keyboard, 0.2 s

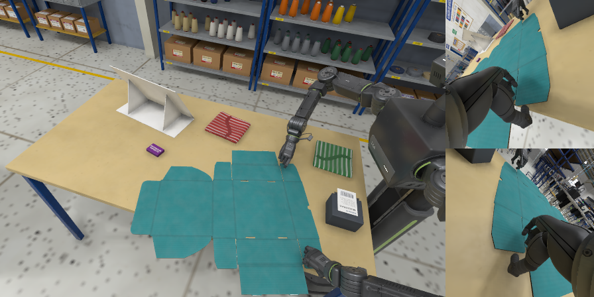R 374 893 778, -4 100 -8, -41 -8 -91, 29, tips 13 11 90, 13 68 91, 5 37 63, -8 34 56, -18 33 50. L 381 894 307, -4 100 8, 44 8 -89, 28, tips 13 -11 91, 13 -68 91, 5 -36 63, -8 -34 56, -18 -33 50. Base. Camera 906, 5 72 69, 100 -7 0

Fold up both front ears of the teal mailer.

R> f7 s2 L> d1 f7 w2
